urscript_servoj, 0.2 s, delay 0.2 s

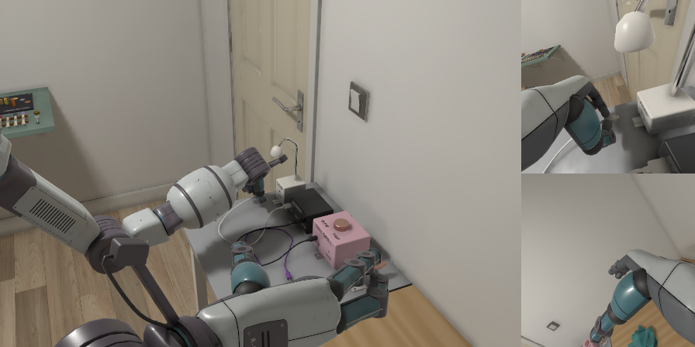R joints 33 68 3 121 -95 44 -101, 629 -307 611, 30 92 -26, 95 -31 2, 119, tips 21 -14 152, 30 130 154, 6 130 155. L joints 37 13 26 75 -38 -85 87, 662 690 34, 24 14 -96, 41 -91 -3, 0, tips 25 -42 133, 27 -70 136, 9 -56 78. Torso joints 551. Base. Camera 540 -753 994, 8 85 -51, 99 -10 -1
servoj([0.5743, 1.1859, 0.0553, 2.1186, -1.6551, 0.7686, -1.7596]) # right
rq_move(0) # right
set_thumb([0.021, -0.014, 0.152]) # right
set_index([0.030, 0.130, 0.154]) # right
set_middle([0.006, 0.130, 0.155]) # right
servoj([0.6544, 0.2251, 0.4541, 1.3101, -0.6665, -1.4906, 1.5238]) # left
rq_move(254) # left
set_thumb([0.025, -0.042, 0.133]) # left
set_index([0.027, -0.070, 0.136]) # left
set_middle([0.009, -0.056, 0.078]) # left
set_torso([0.551])
set_base([0.000, 0.000, 0.0000])

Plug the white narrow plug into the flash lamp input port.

servoj([0.5720, 1.1863, 0.0578, 2.1193, -1.6543, 0.7684, -1.7599]) # right
servoj([0.7334, 0.2437, 0.4394, 1.1876, -0.6798, -1.4527, 1.5579]) # left
rq_move(255) # left
set_thumb([0.025, -0.048, 0.131]) # left
set_index([0.028, -0.064, 0.132]) # left
set_base([0.000, 0.000, 0.0002])
